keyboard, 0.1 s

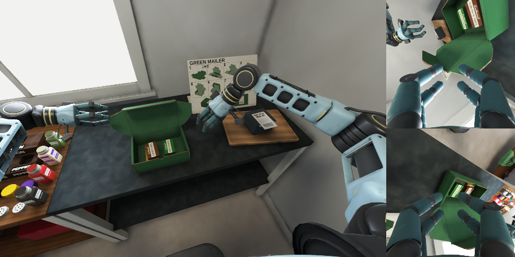R 48 405 398, -49 87 0, -65 -36 -67, 26, tips 18 -21 131, 19 21 131, -19 21 131, -19 -21 131. L -333 380 421, 85 34 41, -48 81 32, 26, tips 18 21 131, 19 -21 131, -19 -22 131, -19 21 131. Base. Head -15 47. Camera 612, 0 73 68, 100 0 0

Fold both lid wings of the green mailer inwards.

R> a4 r2 w15 i2 q4 j1 L> a2 f1 w4 i3 e4 j5
